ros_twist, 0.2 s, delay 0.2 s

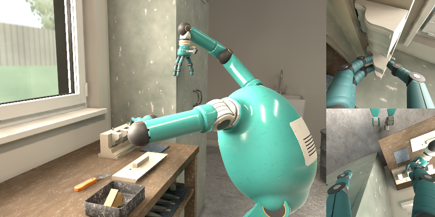R 436 -55 398, 0 0 -100, 0 100 0, 126, tips 0 -75 146, 12 74 147, -12 74 147. L 607 177 103, 87 -36 -33, 40 13 91, 26, tips 0 22 145, 12 -23 147, -12 -20 146. Base. Camera -485 1278 448, 62 -77 -15, -78 -63 0

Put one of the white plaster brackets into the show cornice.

right_twist: {linear: {x: 0.000, y: 0.000, z: 0.000}, angular: {x: 0.00, y: 0.00, z: 0.00}}
right_gripper: {position: 0.126}
right_thumb: {thumb_x: 0.000, thumb_y: 0.000, thumb_z: 0.000}
right_index: {index_x: 0.000, index_y: 0.000, index_z: 0.000}
right_middle: {middle_x: 0.000, middle_y: 0.000, middle_z: 0.000}
left_twist: {linear: {x: -0.003, y: 0.004, z: 0.003}, angular: {x: 0.01, y: -0.01, z: 0.03}}
left_gripper: {position: 0.036}
left_thumb: {thumb_x: 0.000, thumb_y: 0.020, thumb_z: 0.001}
left_index: {index_x: 0.000, index_y: -0.017, index_z: 0.001}
left_middle: {middle_x: 0.000, middle_y: -0.021, middle_z: 0.001}
cmd_vel: {linear: {x: 0.000, y: 0.000}, angular: {z: 0.00}}
